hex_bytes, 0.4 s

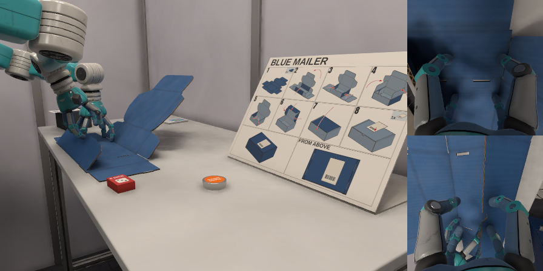R -340 173 923, 33 91 23, -93 28 23, 70, tips 0 -42 123, 40 0 123, 0 41 123, -42 0 123. L -367 230 1049, 0 100 0, 20 0 98, 101, tips 0 58 123, 58 0 123, 0 -57 123, -58 0 123. Base. Camera 244, 0 21 98, 100 2 0

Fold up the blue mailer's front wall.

8A68907487178D07D97578008008008008008008008008008008008008008008008008008003088008008008008008008007F37FA800800800800800800
